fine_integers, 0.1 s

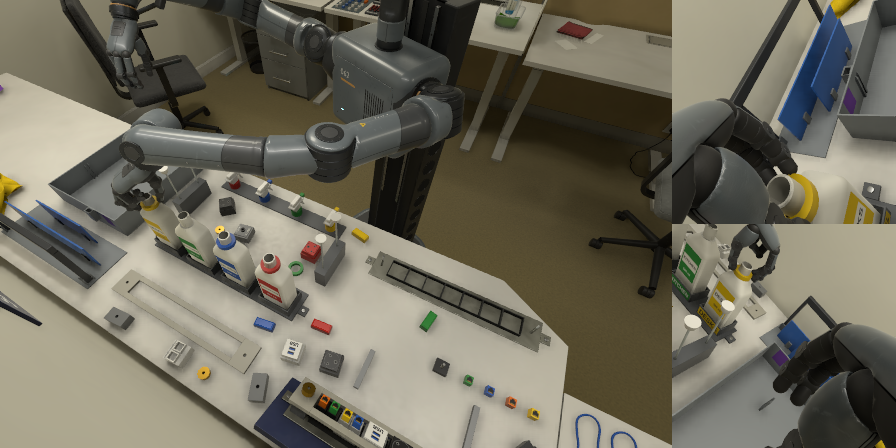R 549 -443 315, -1 0 -100, 76 65 0, 47, tips 17 15 124, 26 79 125, 6 79 125, -13 40 66. L 702 -120 194, -1 -2 -100, -94 34 0, 35, tips 17 -19 124, 26 -71 125, 6 -71 125, -14 -43 57. Base. Camera 668 582 794, -37 -48 -79, -79 62 0
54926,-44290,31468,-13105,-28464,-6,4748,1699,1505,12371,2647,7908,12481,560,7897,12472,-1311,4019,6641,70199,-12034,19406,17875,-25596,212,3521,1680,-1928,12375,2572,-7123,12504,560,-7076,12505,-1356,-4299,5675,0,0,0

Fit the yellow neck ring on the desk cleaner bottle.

54913,-44270,31483,-13105,-28465,-5,5414,1701,1126,12365,2700,8203,12475,560,8185,12464,-1317,4039,6631,70198,-12062,19482,17877,-25597,214,3720,1682,-1784,12372,2570,-7192,12495,560,-7145,12488,-1348,-4307,5677,-1,0,-2
